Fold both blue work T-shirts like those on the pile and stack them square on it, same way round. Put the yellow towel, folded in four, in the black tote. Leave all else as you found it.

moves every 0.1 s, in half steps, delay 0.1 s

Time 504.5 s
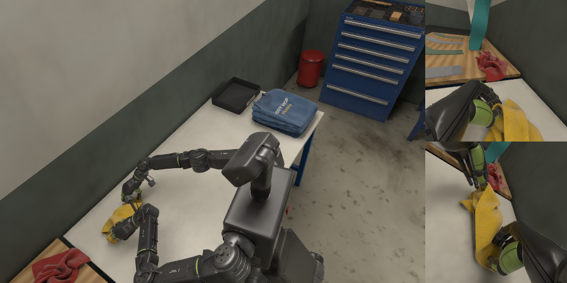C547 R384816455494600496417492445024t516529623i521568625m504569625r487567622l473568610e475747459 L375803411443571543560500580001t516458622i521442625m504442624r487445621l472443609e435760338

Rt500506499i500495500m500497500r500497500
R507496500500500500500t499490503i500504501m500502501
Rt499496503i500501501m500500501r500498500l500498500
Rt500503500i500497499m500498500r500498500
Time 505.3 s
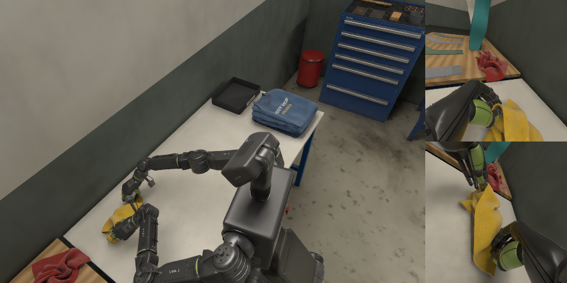C547 R383816455494600495416492446004t516542621i521560624m504563624r487561622l472564610e475747457 L375803411443571543560500580001t516458622i521442625m504442624r487445621l472443609e435760338

R506494501t499490503i500504501m500501501r500499500l500499500e507502512
R507484502498500504500t500503499i500499500r500494500l500495500e518508549
R511476502498500507500t501508498i500497499m500498499r500494500
R514470502496500508500t500504499i500499500m500500499r500500499l500500499
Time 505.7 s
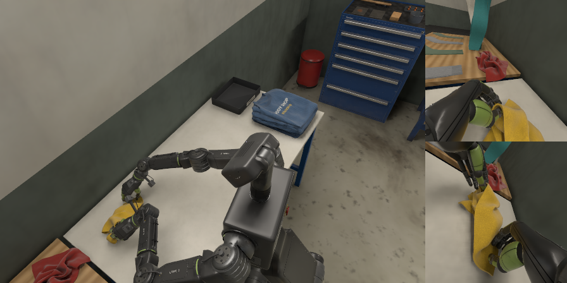C547 R383815455493600495417492446016t515532624i521563625m504564625r487562622l472563610e476748462 L375803411443571543560500580001t516458622i521442625m504443624r487445621l472443609e435760338

R518474501494500509500t500494501i500505500m500503500r500507500l500507500
R524480505491498514500t499488502i500508501m500506501r500510500l501508500
R534490509487498520500t500488501r500508500l500508500
R537496513485498521500
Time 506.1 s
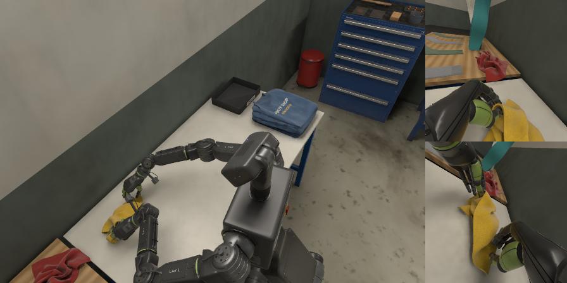C547 R386811456485599491418483446019t515531624i521565625m504566625r487565622l472567610e485749477 L375803411443571543560500580001t516458622i521442625m504443624r487445621l472443609e435760338

R538498514485496521500i500502500m500502500r500503500l500504500
R537498513485496521500l500502500
R533500511486496518500
R519508506491498512500
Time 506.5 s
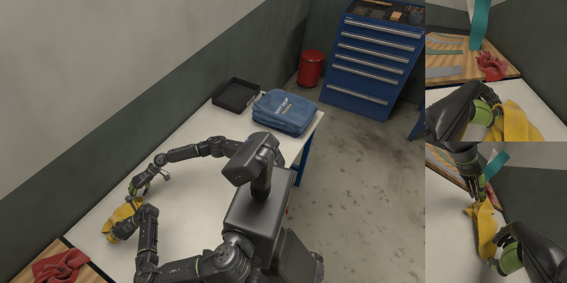C547 R393810458471594481423465447030t515524624i521569625m504569625r487570622l473572609e497757488 L375803411443571542560500580001t516458622i521442625m504443624r487445621l472443609e435760338

R506518498
R500524493
R498522491t500501500i500499500r500499500
R490512487t500500501i500499500
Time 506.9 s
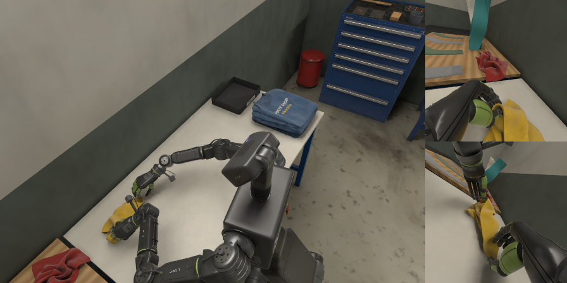C547 R395814459466591477425459448030t515524624i521570625m504570625r487571622l472572609e500762487 L375803411443571542560500580001t516458622i521442625m504443624r487445621l472443609e435760338

R481500484t500501500l500499500
R476496481m500499500
R479498481
R489498488
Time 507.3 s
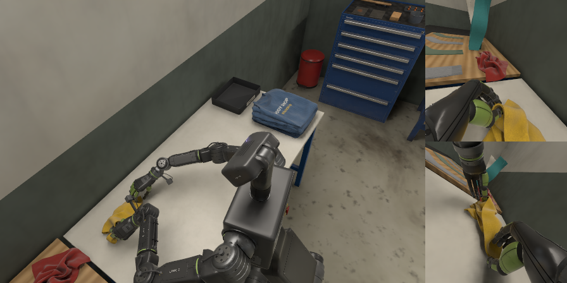C547 R391816456467591477425459448029t515525624i521568625m504570625r487570622l472572609e496763482 L375803411443571542560500580001t516458622i521442625m504443624r487445621l472443609e435760338

hold
R503496500
hold
hold
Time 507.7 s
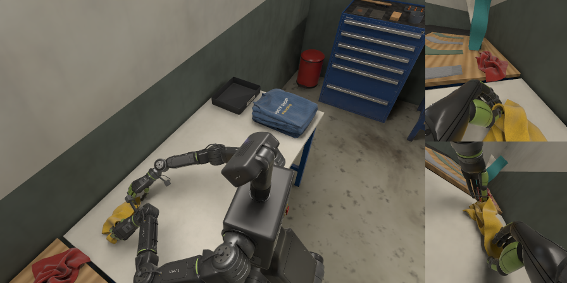C547 R389816455467591477425459448028t515525624i521568625m504569625r487570622l472572609e494763480 L375803411443571542560500580001t516458622i521442625m504443624r487445621l472443609e435760338

R500498497505500494500
R499498496510500487500e479470498
R496498495511500484500
R498498497511500484500
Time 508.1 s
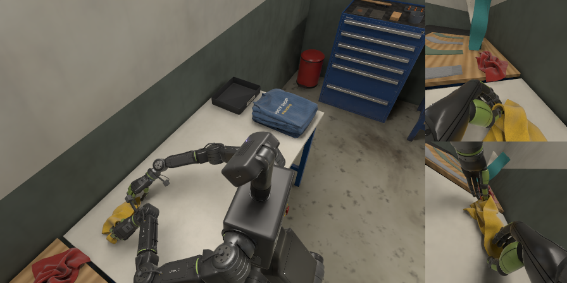C547 R389816454471594480424465446028t515525624i521568625m504569625r487570622l472572609e492760480 L375803411443571542560500580001t516458622i521442625m504443624r487445621l472443609e435760338

R499498496511500484500
R500498497511500484500
R499500498511500484500
R498498497509500486500
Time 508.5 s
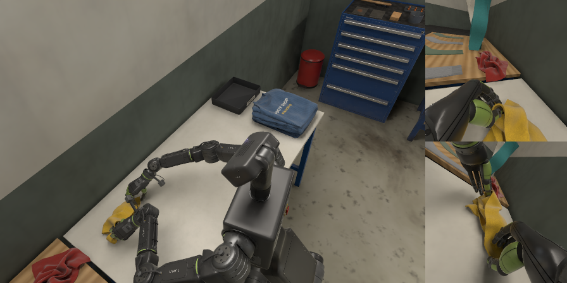C547 R389816454482598487420478444028t515525624i521568625m504569625r487570622l472572609e487754478 L375803411443571542560500580001t516458622i521442625m504443624r487445621l472443609e435759338

R500498497506500491500
Ri500501500
hold
hold
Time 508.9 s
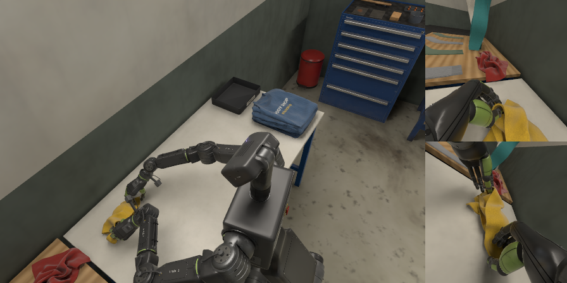C547 R388817454489599492419486443028t515525624i521568625m504569625r487570622l472572609e484752474 L375803411443571542560500580001t516458622i521442625m504443624r487445621l472443609e435760338

hold
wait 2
R503500498
hold
hold
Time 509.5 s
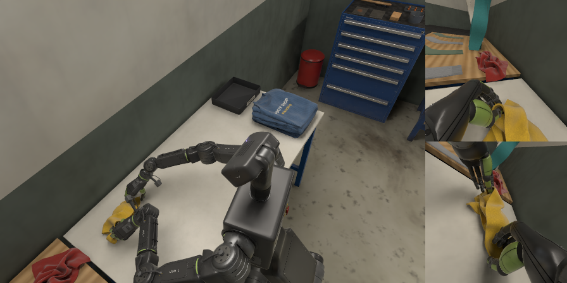C547 R388817454489599492419486443028t515525624i521569625m504569625r487570622l472572609e484752474 L375803411443571542560500580001t516458622i521442625m504443624r487445621l472443609e435759338

R504500499
hold
Rm500501500
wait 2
R502500499501500502500t500503500i500499500m500499500r500494500l500494500
R502500499500500503500t500509498i500495499m500498499
R502500496t501514496i500493498m500496499
R503500498498500504500t501514496i500492498m500496499
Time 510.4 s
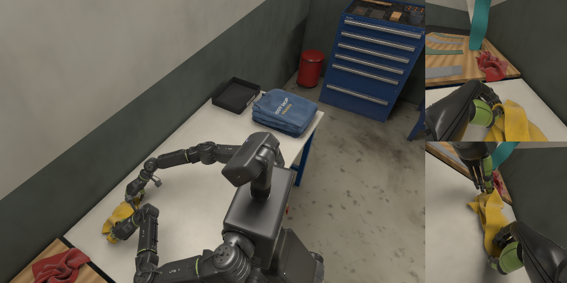C547 R388817454487599491419485443022t515530623i521567625m504568624r487565622l472566609e484752474 L375803411443571542560500580001t516458622i521442625m504443624r487445621l472443609e435759338

R500500497r500499500l500499500
R500498497498502504500m500497500r500498500l500498500
R499496496496502505500t500502500i500498500
R502498499496500505500t500502500i500498500m500498500r500498500l500498500
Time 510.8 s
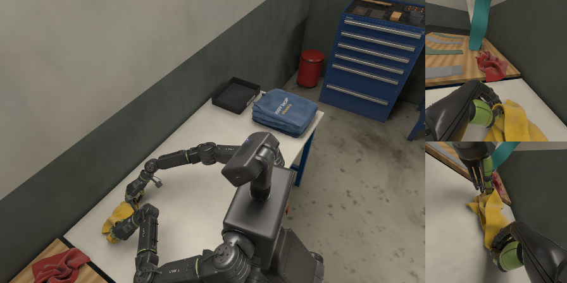C547 R387818453485598490419482444005t517541620i521560623m504564624r487563622l472565609e484753474 L375803411443571542560500580001t516458622i521442625m504443624r487445621l472443609e435759338

R500500497t500502500i500498500m500498500r500498500l500498500
R500498497498500504500t500502500i500498500m500498500r500498500l500498500
R502498496498500504500t500502500i500498500m500497500r500497500l500498500
R502500499498500504500t500503500i500498500l500498500
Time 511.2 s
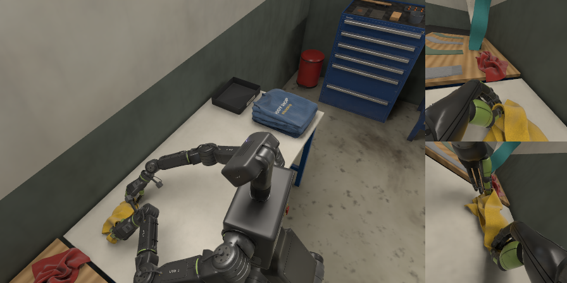C547 R387818453482598488420478444002t517543620i521558623m504561624r487560622l472562609e485755474 L375803411443571542560500580001t516458622i521442625m504443624r487445621l472443609e435759338

R500498497496500505500i500497500m500498500r500498500l500498500
R502498496t500504499m500498500r500498500l500497500
R503500498498500501500t500505498i500496499m500497499r500498500
R502500499498500501500r500498500l500498500
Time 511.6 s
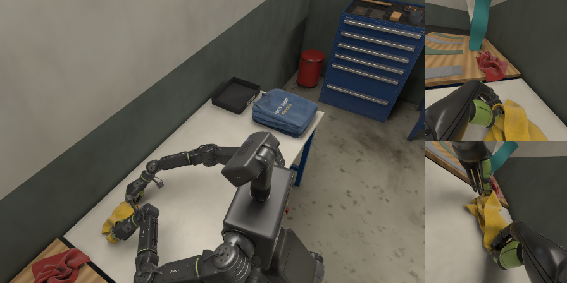C547 R386818453479597486421475445000t516543621i521557624m504559624r487558622l472559609e486756474 L375803411443571542560500580001t516458622i521442625m504443624r487445621l472443609e435759338

Rr500498500
Rm500498500
hold
Rl500499500
R503500498i499496499m500498499
hold
Rt500505498r500499500
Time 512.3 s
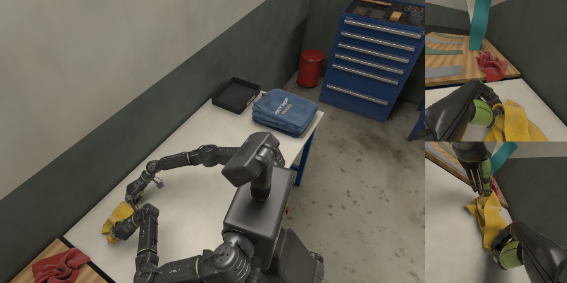C547 R386818452479597485421474445000t516544621i520556624m504558624r487555622l472557609e486756473 L375803411443571542560500580001t516458622i521442625m504443624r487445621l472443609e435759338

hold
Rm500498500
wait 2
Ri500496499l501499500
hold
Rt501506498
Rm500498499
Rr500499500
hold
R506492501m501497499l500499500 L503492500
R508478504502502499500 L504480499
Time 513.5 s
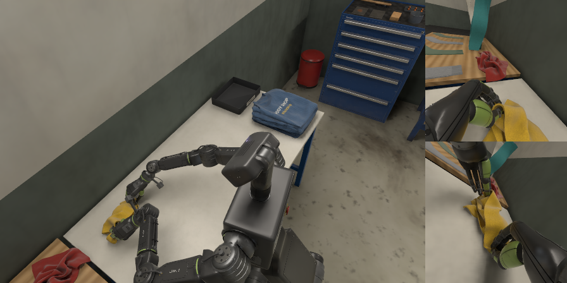C547 R386818452479597485421474445000t516545621i520555624m504557624r487554622l473556609e486756473 L375803411443571542560500580001t516458622i521442625m504443624r487445621l472443609e435760338

R511466504i500496499 L507470500
R512458503502504499500t500505499 L509466498
R514458505 L507468500
R512460506502502499500i500495498r500499500 L507468500
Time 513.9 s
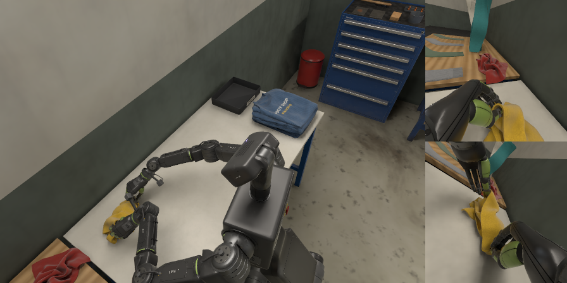C547 R387812453479597487420475446000t516546621i521555624m505556624r487554622l473555609e488753480 L376798411443571542560500580001t516458622i521442625m504443624r487445621l472443609e434758337

R512462506500504500500t501506498i500494498m500497499l500499500 L507468500500502500500
R514460505498508501500 L507470500496506501500
R516460505498510501500r500499500 L507472500492508503500e490480497
R518462507498510501500 L506472501491508504500
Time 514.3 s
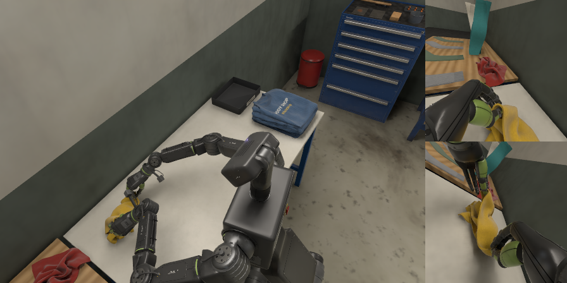C547 R389804455479597488418475449000t516546621i521555624m504556625r487553622l473554609e491749487 L377792411444571543562502579001t516458622i521442625m504443624r487445621l472443609e433756336

R518462507498510501500e516468528 L506470501491510504500i499506498
R519462506498510501500m500497499 L507470500491510504500
R518460507500510503500 L507470500491510504500
R518464507500508503500 L506472501492508503500t500493497
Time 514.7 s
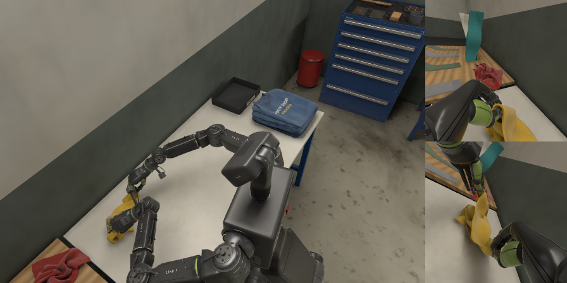C547 R393796456476596488414474456000t516546621i521555624m504556625r487552622l473554609e495742494 L378786411445572542567509574000t516458622i521442625m504443624r487445621l472443609e431752335

R518462507500510503500m500497499l500499500 L504472499492508503500
R516462505498510501500 L504472499491510504500
R516460505498510501500i499494498 L507472500491510504500
R518462507500510503500t501506498r500499500 L507470500492510503500
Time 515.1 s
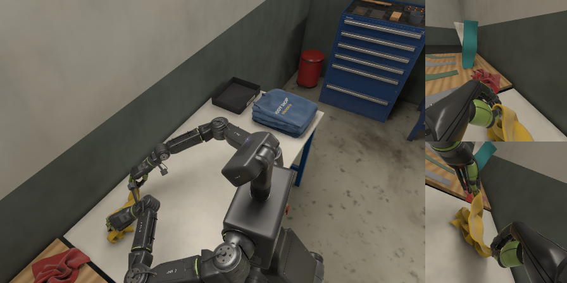C547 R396788458474596489412472462000t516546621i521555624m504555625r487552622l473554609e499736499 L379781411446574540571515568000t516458622i521442625m504443624r487445621l472443609e430749333

R516462505500510503500 L507470500492508503500
R516462505498510501500i500494498e515478514 L506470501491508504500
R514468505498508501500m500497499 L504476499492508503500
Rt501507497 Le496486498
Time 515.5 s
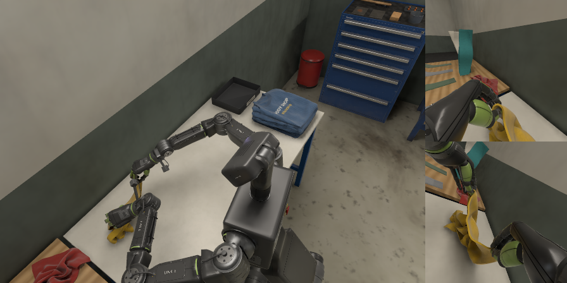C547 R399780460471595491410470469000t516546622i520555625m504555625r487551622l473553609e503732502 L380775412446575539575522562000t516458622i521442625m504443624r487445621l472443609e429746332

hold
hold
Ri499493497l500499500
R503498498501500502500
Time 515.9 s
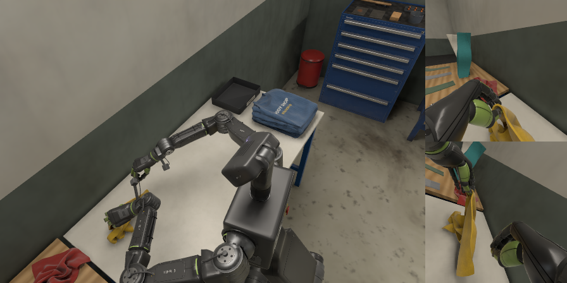C547 R399779460471595491409470471000t516546621i521555625m504553624r487551622l473553609e504731503 L380774411447575539576523560000t516458622i521442625m504443624r487445621l472443609e428744332

Rt500496503i500497501m500497501r500496500l500496500
Rr501500500l500501500
Ri500495500l500501500
Rt500502499i500495498r500502500
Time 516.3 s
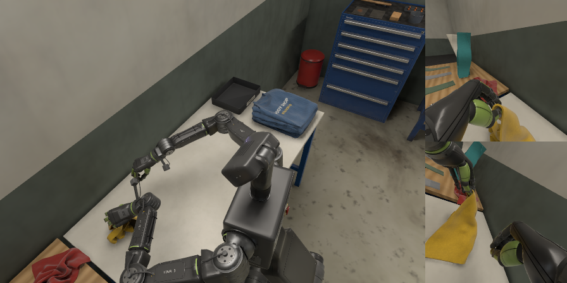C547 R399779460471595491410469471000t515543624i521555626m504551625r487549622l472551609e504731503 L380774412447575539577523560000t516458622i521442625m504443624r487445621l472443609e429744332

Rt500504499m500499499
hold
Rm500499499
hold
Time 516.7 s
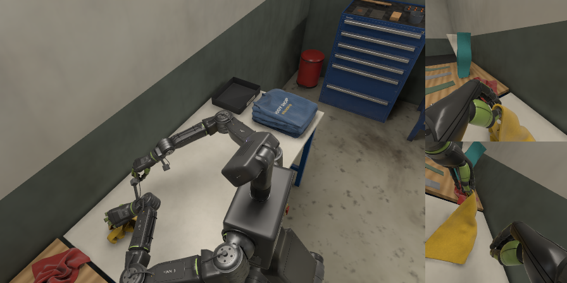C547 R399779460471595491409469471000t515543624i521553626m504551625r487551622l472553609e504731503 L380774411447575539577523560000t516458622i521442625m504443624r487445621l472443609e429744332

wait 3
R504498499 L503494500
R516498501500502503500t500502499r500501500l500501500 L507478502495506504500t500492497m500501500
R528498504500504503500t500498500i500500499m500503500r500504500l500504500 L511460504491510504500
R535496504500506503500t500492500i500505500m500508500r500508500l500505500 L512450503488512504500
R535496504500506503500l500506500 L512450506486514505500t500491497i500507498r500501500
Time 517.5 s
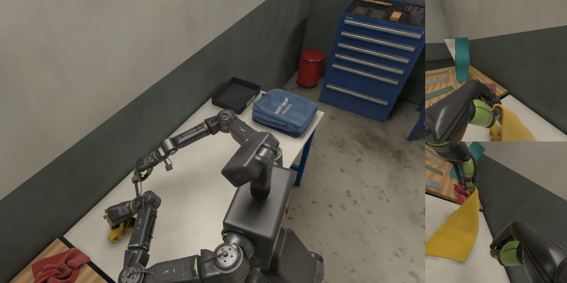C547 R403779461469595491409468473000t515542624i521554625m504552625r487553622l472555609e507732505 L381768412447576538579527555000t516458622i521442625m504444624r487445621l472443609e428742332

R534498505500506503500t500490500i500508500m500509500r500508500l500508500 L512452506488514507500l500501500e493468498
R534498505498506504500l500507500 L512452506489514506500e494466502
R534496505t500493500i500506500m500506500r500506500l500507500 L511450504489512506500m500502500
R534498505498504501500t500494500i500506500m500505500r500506500l500506500 L512450506488512504500
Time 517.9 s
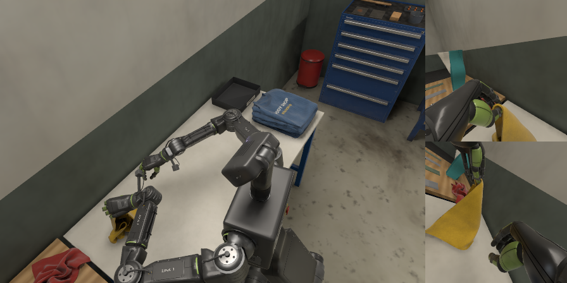C547 R410779463466594492409465477014t515532624i521561625m504562625r487562622l472564609e514734508 L384758414448577536583535544000t517458622i521442625m504443624r487446621l472444609e427735331

R532498503500506503500t500495500i500505500m500505500r500505500l500505500 L512452506488514504500
R534498502500506503500t500495500i500505500m500506500r500505500l500506500 L512450506488514507500i499508497r500501500l500501500
R535498504500506503500t500496500i500504500r500504500 L511452504488512507500t500490496
R534498502500504503500t500496500i500504500m500504500r500504500l500504500 L512452506489512506500e498466497
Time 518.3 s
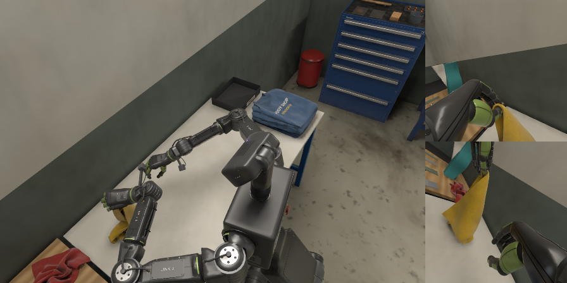C547 R417778464464593493409464481027t515526624i521568625m504568625r487568622l472570609e521736511 L386748415448578534585542532000t517458622i521442625m504444624r487447621l472445609e426730331

R530496497500504503500 L514452505491514504500
R528496491498506504500t500497500i500503500m500502500r500503500l500503500 L512454503489512506500i500508498
R527496485498506504500l500502500 L512458503488510504500
R527494485501504504500t500497500i500502500m500502500r500502500l500502500 L514454505491510504500
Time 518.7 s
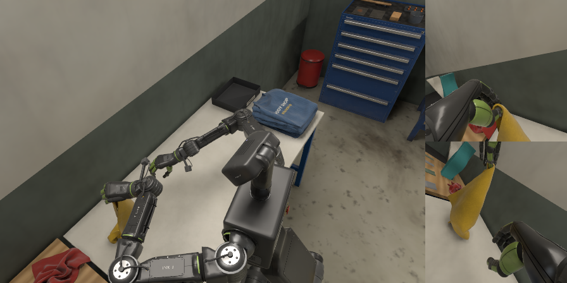C547 R423778464462592493409461485034t515523624i521572625m504571625r487572622l472574609e527738512 L388739417448580532586547521000t517458622i521442625m504444624r487447621l472445609e426723330

R526494488501504504500 L515454504491512504500i500508497
R526496488500506503500t501498500i500502500m500502500r500502500l500502500 L515454504491512504500m500502499e502470499
R527496485500506503500 L514454502491512504500e503466498
R527496485500504503500t500498500i500502500m500502500r500502500l500503500 L514454502489512506500
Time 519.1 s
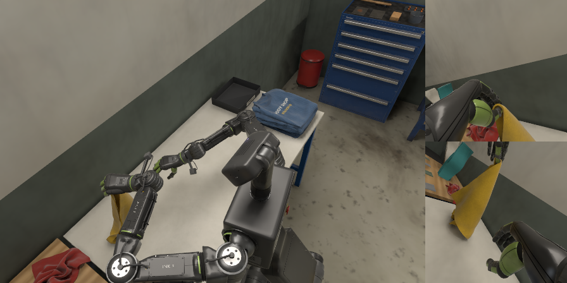C547 R428777461459591495410458488038t515520624i521574625m504573625r487574622l472576609e531740513 L391729418449580530585551510000t517458622i521442625m504445624r487447621l472445609e426717330

R526494488501504504500 L514454502488512504500
R526494488501506504500t500497500i500502500m500503500r500502500l500502500 L514454505490510503500
R527496485498506504500 L514454505491510504500
R527494485498506504500t500497500i500502500m500502500r500502500l500502500e511500502 L515454504491512504500
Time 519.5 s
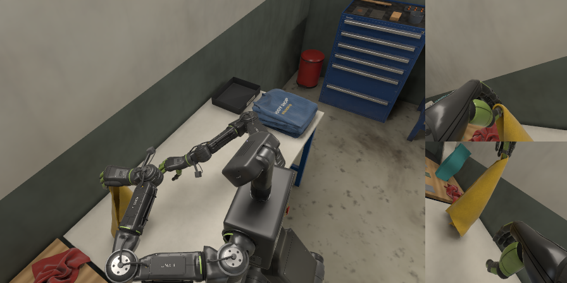C547 R434777459456590497411456492043t515518624i521576625m504576625r487576622l472578609e534742513 L393720419449581528584554499000t517458622i521442625m504445624r487447621l472445609e426711330

R528494487501506504500e511500502 L514456502491512504500
R526494488501504504500 L513458500491510504500
R516498491 L510472500495506504500
L504488499498502501500
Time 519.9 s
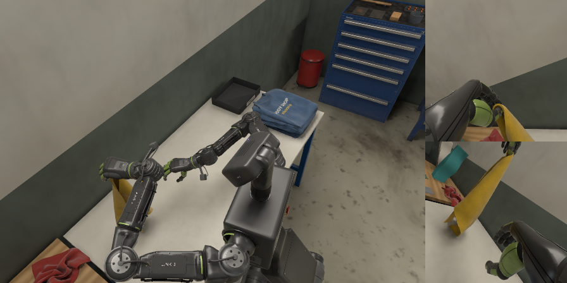C547 R439776457453588498412453495046t515516624i521577625m504577625r487578622l472580609e537743513 L396711420448581526582556488000t517458622i521442625m504445624r487447621l472445609e427705330

hold
hold
hold
R503496498
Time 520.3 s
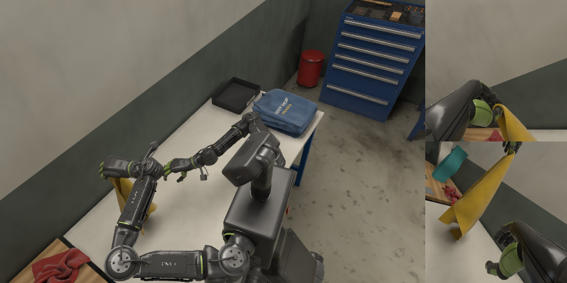C547 R439776457453588498412453495046t515516624i521577625m504577625r487578622l472580609e538743513 L396711420448582526582556488000t517458622i521442625m504445624r487447621l472445609e428705331

L502498496
L501498494
hold
L502498496
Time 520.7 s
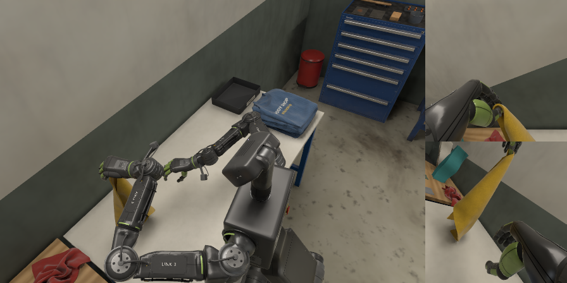C547 R439776457453588498412453495046t515516624i521577625m504577625r487578622l472580609e538743513 L396711420448582526582556488000t517458622i521442625m504445624r487447621l472445609e428705330

hold
hold
hold
hold
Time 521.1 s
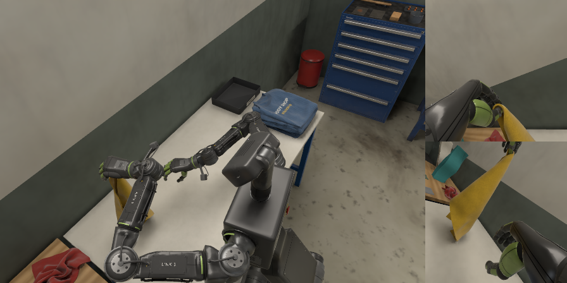C547 R439776457453588498412453495046t515516624i521577625m504577625r487578622l472580609e538743513 L396711420448582526582556488000t517458622i521442625m504445624r487447621l472445609e428705330

hold
hold
hold
hold
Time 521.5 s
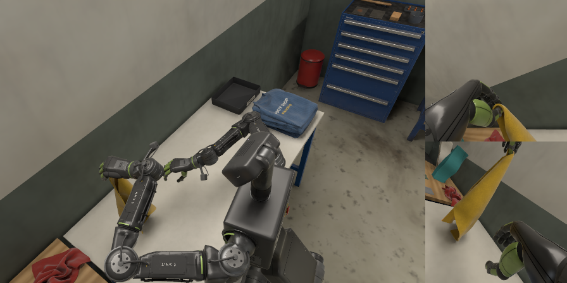C547 R439776457453588498412453495046t515516624i521577625m504577625r487578622l472580609e538743513 L396711420448582526582556488000t517458622i521442625m504445624r487447621l472445609e428705330

hold
hold
hold
hold
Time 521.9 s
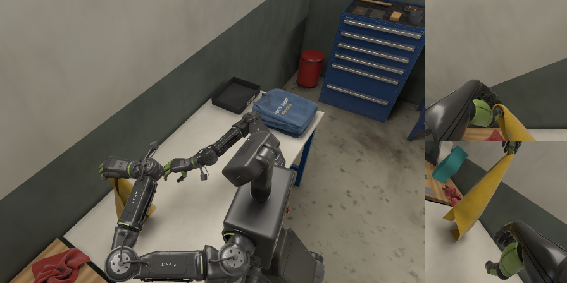C547 R439776457453588498412453495046t515516624i521577625m504577625r487578622l472580609e538743513 L396711420448582526582556488000t517458622i521442625m504445624r487447621l472445609e428705330

hold
hold
hold
hold
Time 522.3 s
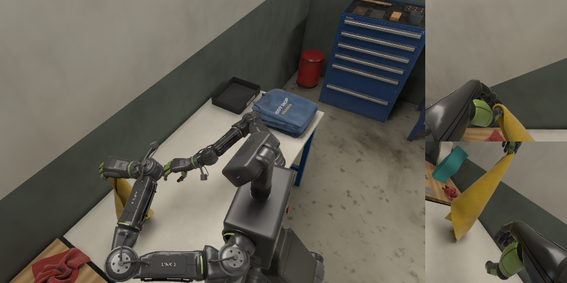C547 R439776457453588498412453495046t515516624i521577625m504577625r487578622l472580609e538743513 L396711420448582526582556488000t517458622i521442625m504445624r487447621l472445609e428705330

hold
hold
hold
hold
